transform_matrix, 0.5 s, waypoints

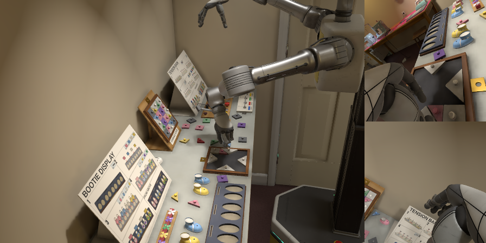R 624 -10 519, 5 0 -100, 100 0 5, 104, tips 9 -10 133, 25 112 135, 7 113 135, -11 113 131. L 501 309 47, -4 4 -100, 63 -78 -5, 14, tips 16 -29 122, 18 -71 124, 7 -47 77, -11 -44 69. Camera 194 1583 880, 32 -82 -47, -94 -33 -6
right matrix: -0.001 0.999 0.053 0.624 1.000 0.001 0.000 -0.010 0.000 0.053 -0.999 0.519; gripper: 0.104; thumb: 0.009 -0.010 0.133; index: 0.025 0.112 0.135; middle: 0.007 0.113 0.135; ring: -0.011 0.113 0.131
left matrix: 0.777 0.629 -0.036 0.501 0.630 -0.776 0.039 0.309 -0.004 -0.053 -0.999 0.047; gripper: 0.014; thumb: 0.016 -0.029 0.122; index: 0.018 -0.071 0.124; middle: 0.007 -0.047 0.077; ring: -0.011 -0.044 0.069

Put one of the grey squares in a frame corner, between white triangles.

right matrix: -0.001 0.999 0.053 0.624 1.000 0.001 0.000 -0.012 0.000 0.053 -0.999 0.518
left matrix: 0.905 0.425 -0.026 0.504 0.426 -0.903 0.053 0.117 -0.001 -0.059 -0.998 0.066; thumb: 0.016 -0.030 0.122; index: 0.018 -0.072 0.124; middle: 0.007 -0.047 0.080; ring: -0.011 -0.043 0.071
